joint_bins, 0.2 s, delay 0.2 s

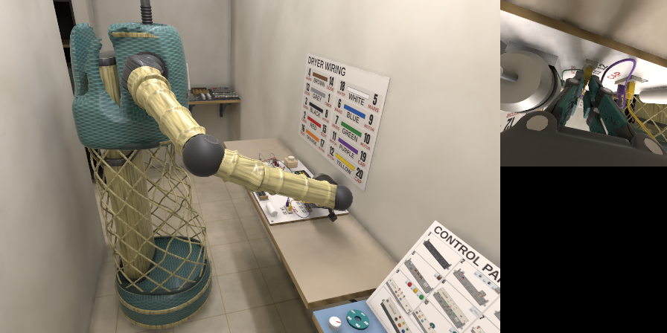R joints 65 59 91 75 141 74 72, 726 -359 911, -20 80 -56, -97 -25 -1, 11. Torso joints 807. Base. Camera 442 -1426 1589, 3 89 -45, 100 -2 3

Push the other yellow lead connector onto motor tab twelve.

128 128 128 128 127 128 129 13 128 128 128 128
